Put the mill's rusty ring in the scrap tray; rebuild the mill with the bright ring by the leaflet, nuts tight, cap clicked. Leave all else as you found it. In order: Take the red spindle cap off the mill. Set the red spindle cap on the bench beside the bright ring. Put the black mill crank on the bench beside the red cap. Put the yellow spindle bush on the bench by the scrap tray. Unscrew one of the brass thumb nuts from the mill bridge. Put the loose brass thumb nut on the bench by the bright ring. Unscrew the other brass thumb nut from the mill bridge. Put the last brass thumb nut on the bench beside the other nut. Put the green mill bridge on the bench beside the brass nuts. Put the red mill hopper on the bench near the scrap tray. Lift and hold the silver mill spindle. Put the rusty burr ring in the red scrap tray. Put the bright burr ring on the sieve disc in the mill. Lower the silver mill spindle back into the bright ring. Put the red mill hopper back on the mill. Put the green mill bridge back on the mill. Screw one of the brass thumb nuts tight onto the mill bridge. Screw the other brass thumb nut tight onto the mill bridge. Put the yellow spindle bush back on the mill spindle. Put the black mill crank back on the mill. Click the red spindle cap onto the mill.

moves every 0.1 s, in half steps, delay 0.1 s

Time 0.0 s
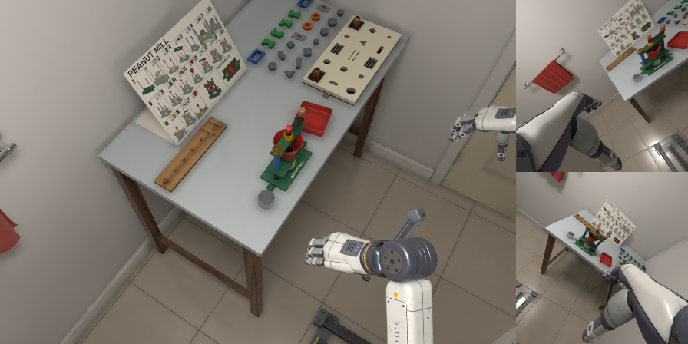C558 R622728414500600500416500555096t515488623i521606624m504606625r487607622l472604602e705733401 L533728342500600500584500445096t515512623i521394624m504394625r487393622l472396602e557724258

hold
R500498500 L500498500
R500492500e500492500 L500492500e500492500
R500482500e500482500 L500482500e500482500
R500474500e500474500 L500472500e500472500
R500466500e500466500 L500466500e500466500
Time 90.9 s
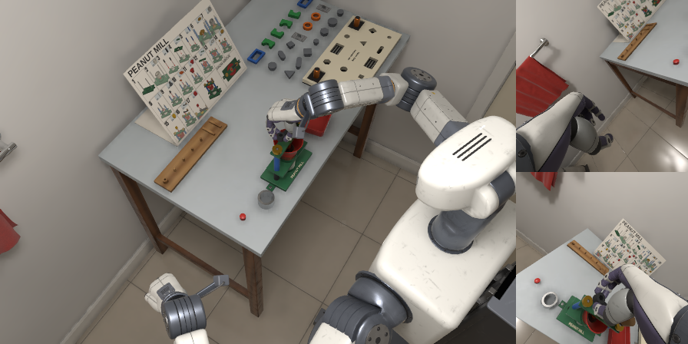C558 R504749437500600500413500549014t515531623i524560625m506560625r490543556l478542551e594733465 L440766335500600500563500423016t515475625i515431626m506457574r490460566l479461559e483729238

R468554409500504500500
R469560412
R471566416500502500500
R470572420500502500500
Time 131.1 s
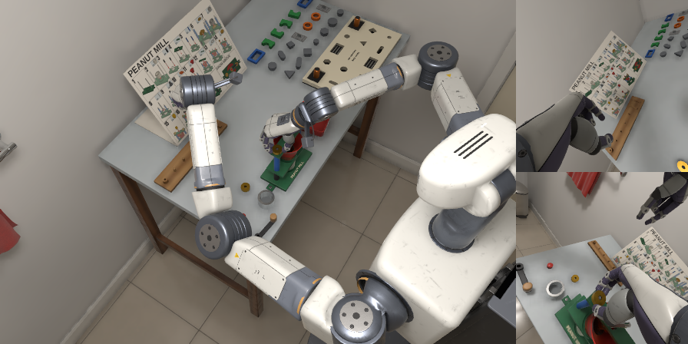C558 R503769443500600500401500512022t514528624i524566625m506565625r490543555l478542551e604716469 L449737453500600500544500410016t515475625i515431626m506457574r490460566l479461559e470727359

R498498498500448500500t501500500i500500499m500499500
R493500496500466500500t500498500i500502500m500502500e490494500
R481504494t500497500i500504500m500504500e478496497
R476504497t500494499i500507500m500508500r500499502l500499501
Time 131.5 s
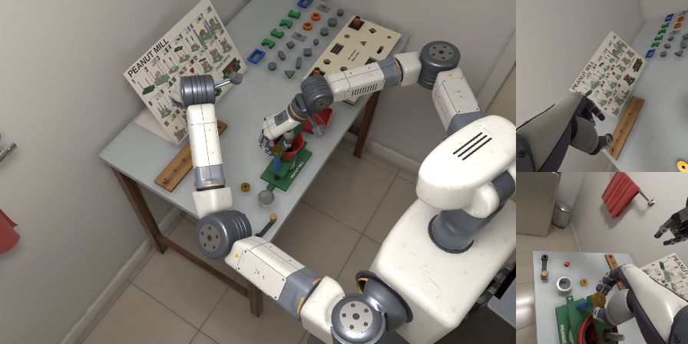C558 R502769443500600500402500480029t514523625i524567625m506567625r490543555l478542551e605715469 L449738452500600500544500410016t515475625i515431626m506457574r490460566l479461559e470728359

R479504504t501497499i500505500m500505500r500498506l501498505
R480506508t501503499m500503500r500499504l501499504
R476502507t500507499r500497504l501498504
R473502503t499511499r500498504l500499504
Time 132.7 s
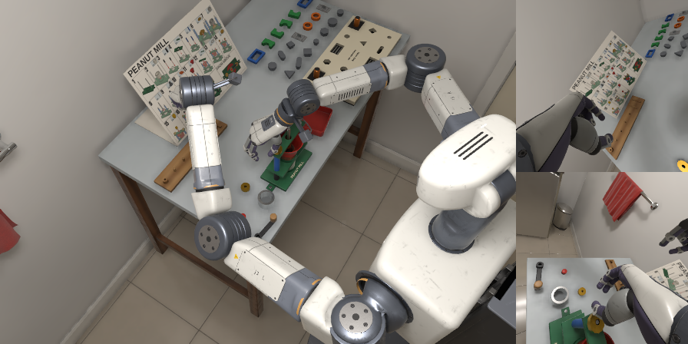C558 R494769439500600500402500479025t520533622i524573625m506573625r490540566l479539560e596716468 L449737452500600500544500410016t515475625i515431626m506457574r490460566l479461559e470727358

R525504509t495486502
R523504517t493483503
R519504524t491480503
R510504531t488481502
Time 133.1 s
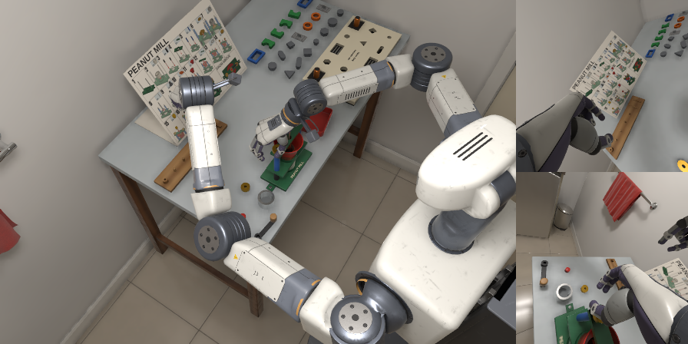C558 R498768439500600499402500480031t523528623i524573625m506573625r490540566l479539560e601716469 L448737452500600500544500410016t515475625i515431626m506457574r490460566l479461559e470727358

R498506528t488487500
R484502519t490496499
R477500503t499503500
R474498497t504508500
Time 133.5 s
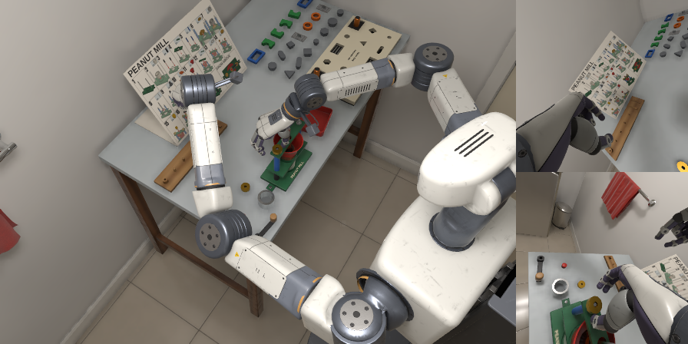C558 R497769444500600499402500480047t509511624i524573625m506573625r490540566l479539560e601716469 L449738453500600500544500410016t515475625i515431626m506457574r490460566l479461559e470727359

R477498491t506511500
R479500485t507515500e476492497
R480500479t509518499
R487498473t512520499
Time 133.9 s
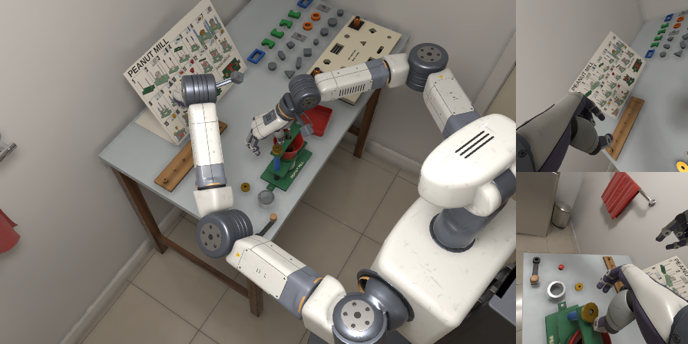C558 R494769444500600500402500480049t506509624i524573625m506573625r490540566l479539560e597716468 L450738453500600500544500410016t515475625i515431626m506457574r490460566l479461559e470728359

R498496469t516520499
R514498470t518513499
R528502483t515502500
R531502500t507497501
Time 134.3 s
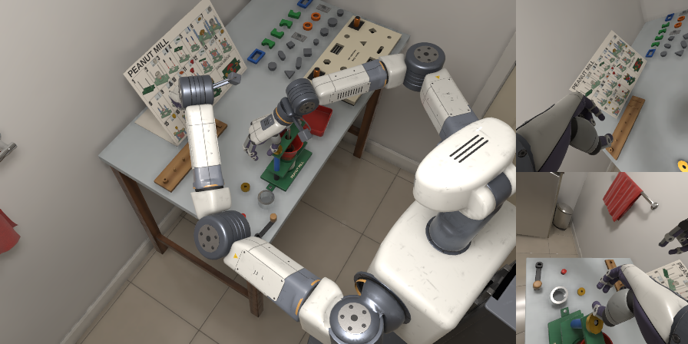C558 R494769439500600500402500479026t520532622i524573625m506573625r490540566l479539560e596715468 L448737452500600500544500410016t515475625i515431626m506457574r490460566l479461559e470728359

R524502511t502494502
R517502516t498491502
R512502519t495489503
R508502518t491488502
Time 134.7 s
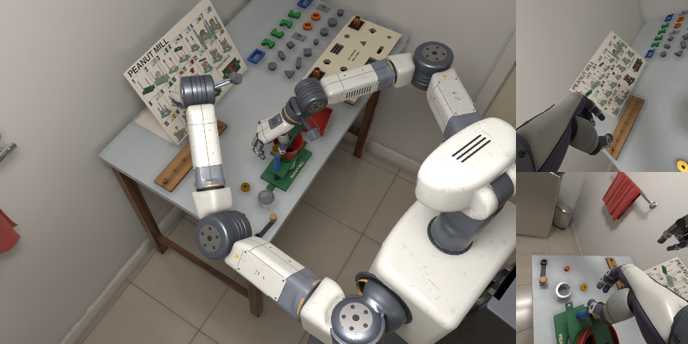C558 R498768440500600499402500480029t528530623i524573625m506573625r490540566l479539560e601715469 L449737452500600500544500410016t515475625i515431626m506457574r490460566l479461559e470728359

Rt488489502
Rt486492501
Rt488497500
Rt491501499
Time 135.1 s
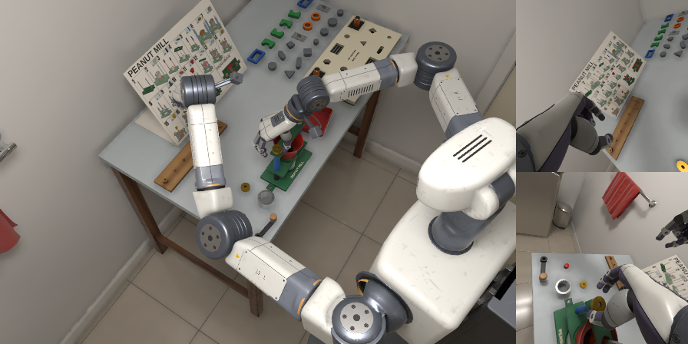C558 R500769442500600500402500480044t517515625i524573625m506573625r490540566l479539560e602715469 L449737453500600500544500410016t515475625i515431626m506457574r490460566l479461559e470728359

R498500500t494504499
R495500505t496506499
R488500510t498507499
R480500508t501508499
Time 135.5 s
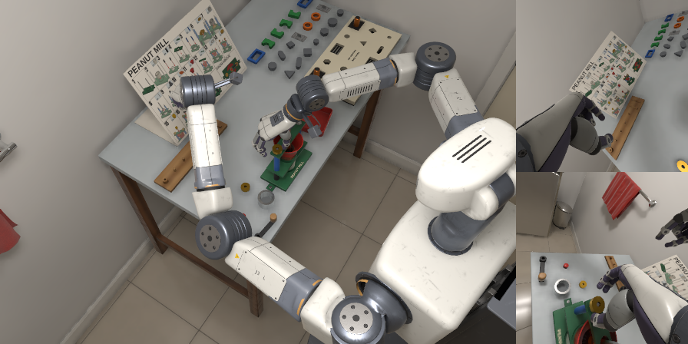C558 R499769443500600500402500480044t510514624i524573625m506573625r490540566l479539560e602716469 L449737452500600500544500410016t515475625i515431626m506457574r490460566l479461559e470728359

R475500503t502509499
R473500494t504511499
R472500486t505513499
R478498479t508514500
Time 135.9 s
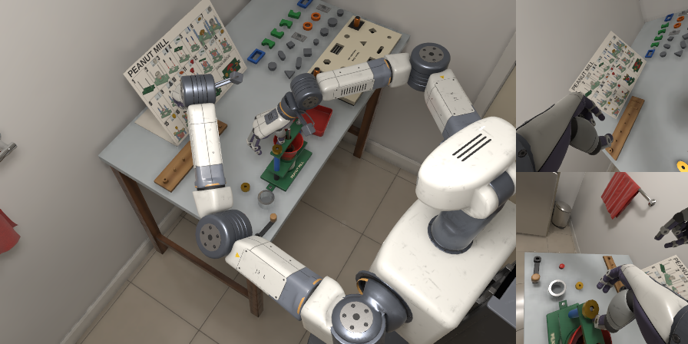C558 R495769444500600500402500480044t506514624i524573625m506573625r490540566l479539560e599716468 L449737453500600500544500410016t515475625i515431626m506457574r490460566l479461559e470728359

R487498475t512514500
R500498471t514510500
R511500476t514503500
R521502486t510496501
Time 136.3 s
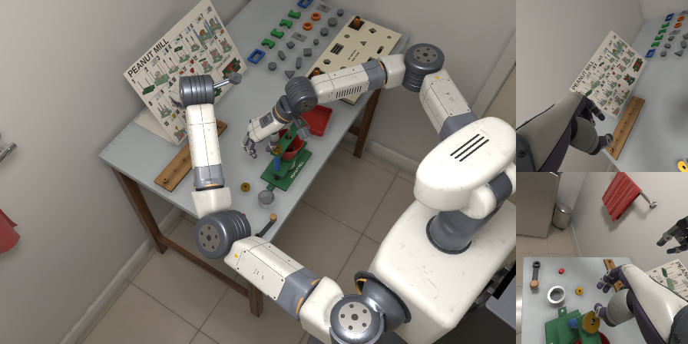C558 R492768440500600500402500479026t514532622i524573625m506573625r490540566l479539560e596716468 L448738452500600500544500410016t515475625i515431626m506457574r490460566l479461559e470728359

R527502497t505493501
R527502506t501490502
R524504513t498487502
R519504518t494485503
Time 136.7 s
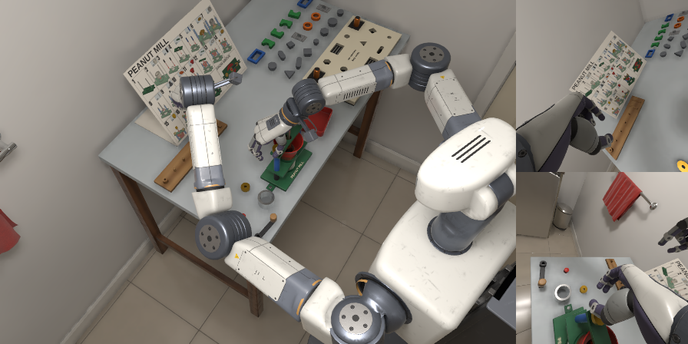C558 R497768439500600500402500480027t525531622i524573625m506573625r490540566l479539560e599716468 L449737452500600500544500410016t515475625i515431626m506457574r490460566l479461559e470728359

R512502523t492486502
R501502525t490489501
R490502520t489495500
R480500510t490500500
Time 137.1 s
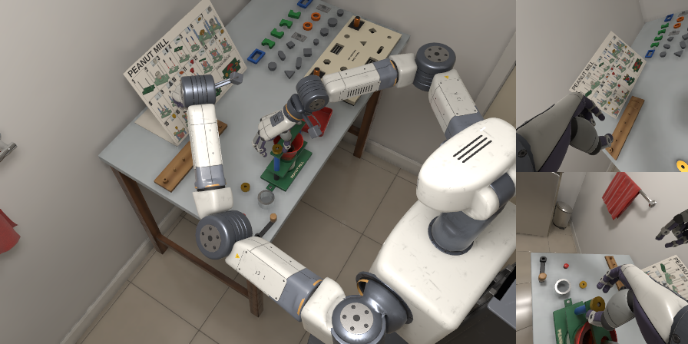C558 R499769443500600500402500480045t519513625i524573625m506573625r490540566l479539560e602716469 L449737452500600500544500410016t515475625i515431626m506457574r490460566l479461559e470728359

R475498501t493504499
R474498497t496508499e472490496
R473498490t499513499e474492497 Le502504502
R479498483t504516500
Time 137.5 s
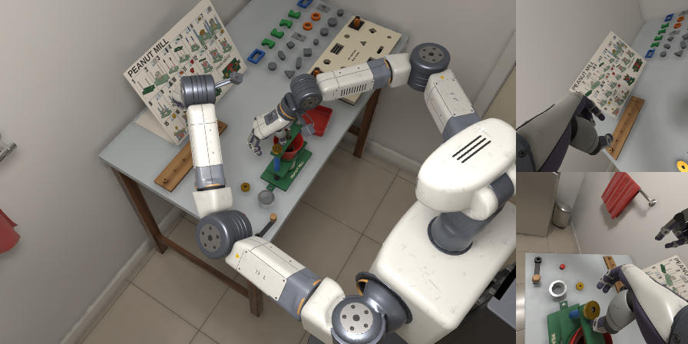C558 R495769444500600500402500480051t507507624i524573625m506573625r490540566l479539560e599716468 L449737453500600500544500410016t515475625i515431626m506457574r490460566l479461559e470728359

R486496477t508517500
R497496473t512516500
R508498473t516513500
R519500477t517505501
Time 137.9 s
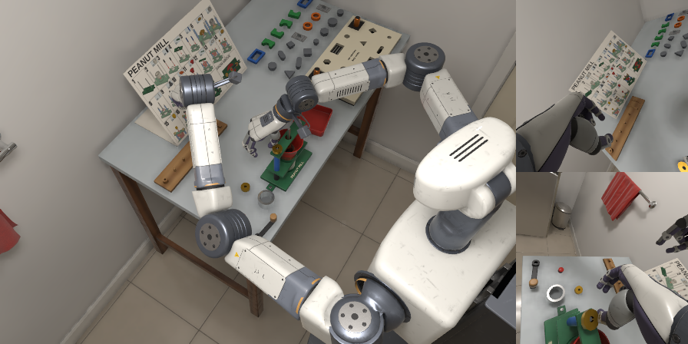C558 R493768442500600500402499479030t505528622i524573625m506573625r490540566l479539560e596715468 L448738453500600500544500410016t515475625i515431626m506457574r490460566l479461559e470729359

R529502490t514497501
R530504502t509491502
R528504514t504488502
R521504519t499485503
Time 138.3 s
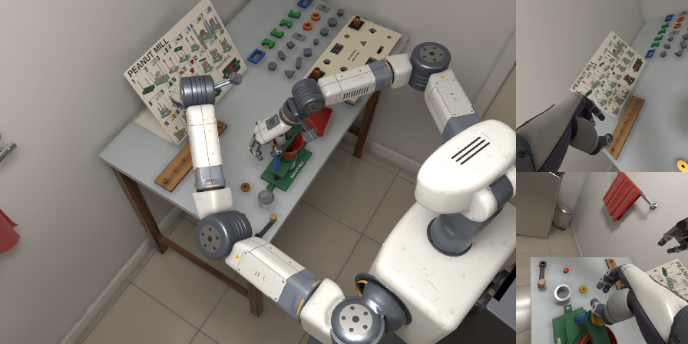C558 R497768439499600500402499479024t525534622i524573625m506573625r490540566l479539560e599715468 L449737452500600500544500410016t515475625i515431626m506457574r490460566l479461559e470729359

R512504521t495483503
R501504523t490486502
R492502521t488491501
R483502515t490497500
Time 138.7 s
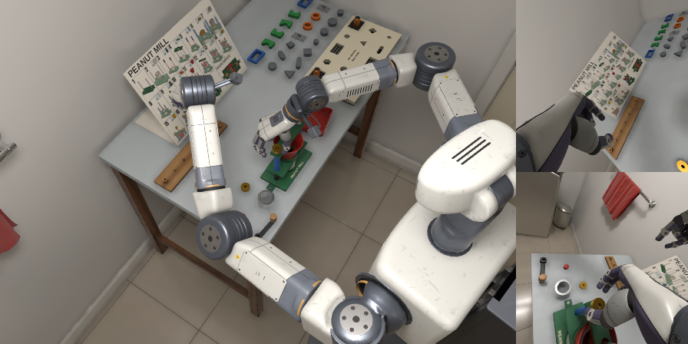C558 R499768443500600499402500480044t524514625i524573625m506573625r490540566l479539560e602716469 L449737452500600500544500410016t515475625i515431626m506457574r490460566l479461559e471729359

R474500505t490503499
R472500498t492508499
R473500490t494513499
R479498483t499518500
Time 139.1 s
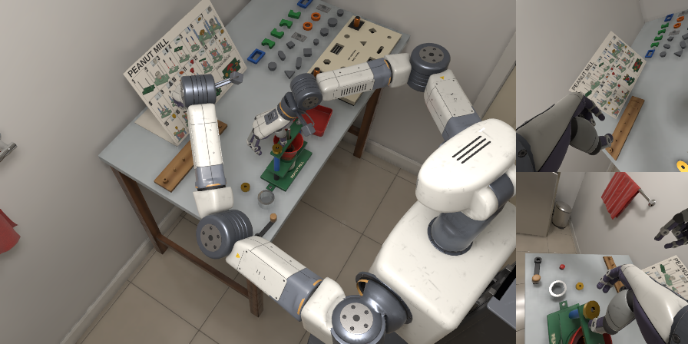C558 R495768444500600500402500480053t509505624i524573625m506573625r490540566l479539560e599716468 L449737453500600500544500410016t515475625i515431626m506457574r490460566l479461559e471729359

R486498477t505520500
R495498474t510519500
R506500473t515515500
R519500477t517507500e514490503
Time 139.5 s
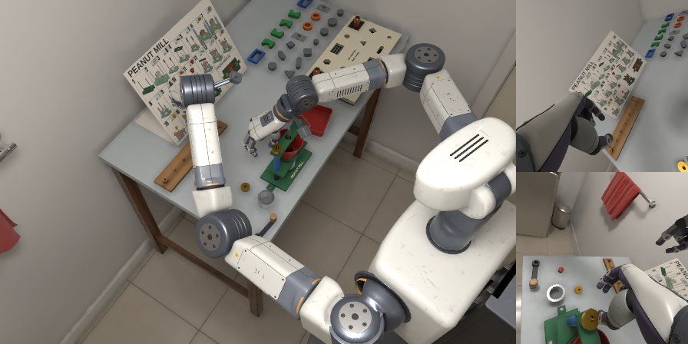C558 R493768442500600500402500479031t503527622i524573625m506573625r490540566l479539560e596716468 L448738453500600500544500410016t515475625i515431626m506457574r490460566l479461559e470729359

R529502490t515498501
R530504502t510492502
R528506512t505487503
R521506519t500485503
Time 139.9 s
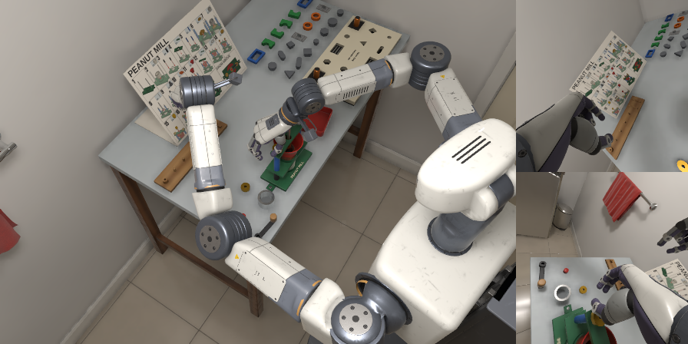C558 R497768439500600500402499479024t524535621i524573625m506573625r490540566l479539560e599715468 L449737452500600500544500410016t515475625i515431626m506457574r490460566l479461559e470728359

R514504521t497486503i500498500m500498500
R518500520t493491502
R524498513t491497501
R519498506t492500500
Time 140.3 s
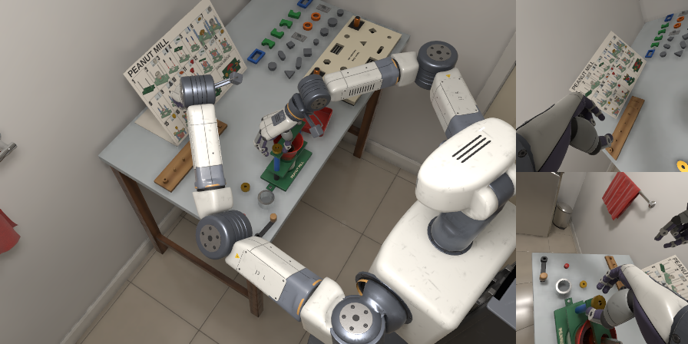C558 R501768443500600500402500480039t521518625i524571625m506571625r490540566l479539560e603715469 L449737452500600500544500410016t515475625i515431626m506457574r490460566l479461559e470728359

Rt495504499
hold
Rt499507499i500495500m500495500
Rt500504500i500497500m500498500
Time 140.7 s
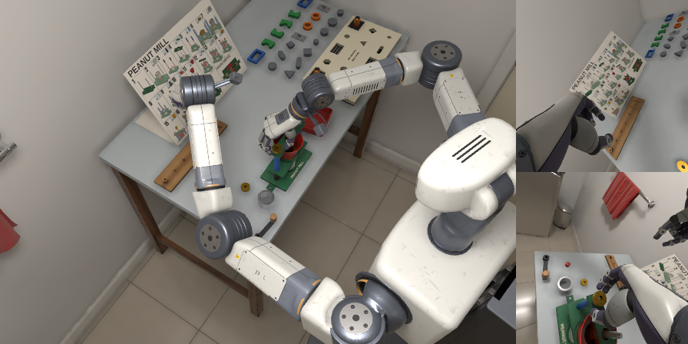C558 R503767443500600500402500480035t515521624i524571625m506571625r490540566l479539560e606715469 L449737452500600500544500410016t515475625i515431626m506457574r490460566l479461559e470728359

Rt501509498i500497499m500497499r500500499l500500499
Rt500503500i500496500m500496500r500501500
Rt500498501
Rt500506499i499498499m500498499r500500499
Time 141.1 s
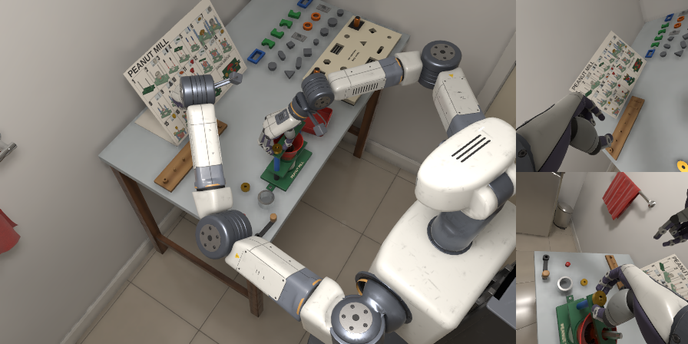C558 R503768443500600500402500480026t515526624i524567625m506567625r490540566l479539559e606715469 L449737452500600500544500410016t515475625i515431626m506457574r490460566l479461559e470728359

Rt502520494i499494498m499494497r500500497l500501498
Rt503530489i498488496m499488495l501500497
Rt503527490r500500497l501501497
Rt502527490i498485495m500485494r500500497
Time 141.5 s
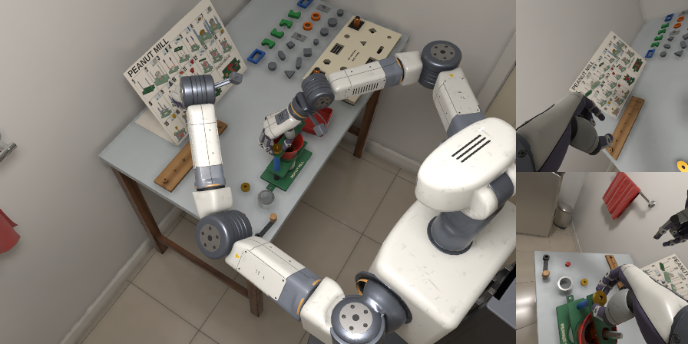C558 R503768443500600500402500480022t516529623i523566625m506567624r490540563l479539557e606715469 L449737453500600500544500410016t515475625i515431626m506457574r490460566l479461559e470728359

Rr500500497l500500498
Rr500500497l500500498
R500500500m499486495l500500498
Rr500501497l500501498
